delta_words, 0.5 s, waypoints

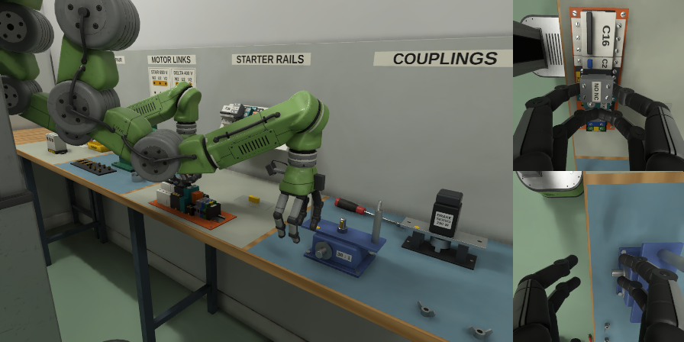R 97 340 654, 0 100 0, 62 0 79, 56, tips 18 -36 147, 18 36 147, -18 36 146, -18 -36 146. L -209 338 969, -1 100 0, 62 1 78, 34, tips 19 22 145, 18 -28 145, -18 -5 139, -18 5 139. Base. Camera 439, 0 30 95, 100 -1 0

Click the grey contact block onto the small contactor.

R up 1 away 1 tipaway 0 close 1t500499500i500500500m500500500r500500500 L left 1 up 5 tipaway 0 close 14t500460477i500558463m500531477r500468477 B501499500
